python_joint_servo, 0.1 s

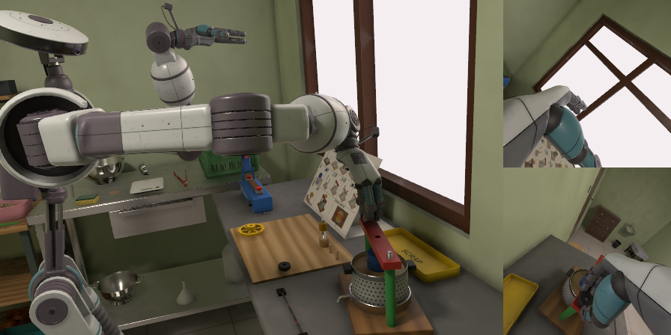R joints 103 47 -103 83 70 -108 141, 735 -431 214, 2 0 -100, -30 -96 -1, 26, tips 17 34 152, 34 80 154, 9 80 154. L joints 74 16 -16 134 17 -110 112, 611 95 720, 71 -68 -17, -69 -72 3, 119, tips 21 14 152, 30 -130 154, 6 -130 154. Torso joints 555. Base. Camera 109 -1245 631, 35 90 -26, 92 -38 -11
right.servo_j([1.791, 0.816, -1.798, 1.441, 1.224, -1.883, 2.466])
right.gripper.move(0.026)
right.move_thumb(0.017, 0.034, 0.152)
right.move_index(0.034, 0.080, 0.154)
right.move_middle(0.009, 0.080, 0.154)
left.servo_j([1.299, 0.286, -0.287, 2.338, 0.302, -1.917, 1.948])
left.gripper.move(0.119)
left.move_thumb(0.021, 0.014, 0.152)
left.move_index(0.030, -0.130, 0.154)
left.move_middle(0.006, -0.130, 0.154)
torso.move(0.555)
base.move(0.000, 0.000, 0.000)

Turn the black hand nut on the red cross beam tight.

right.servo_j([1.837, 0.739, -1.897, 1.291, 1.435, -1.920, 2.695])
right.gripper.move(0.010)
right.move_thumb(0.024, 0.050, 0.149)
right.move_index(0.033, 0.073, 0.153)
right.move_middle(0.008, 0.073, 0.151)
left.servo_j([1.297, 0.286, -0.287, 2.338, 0.302, -1.915, 1.947])
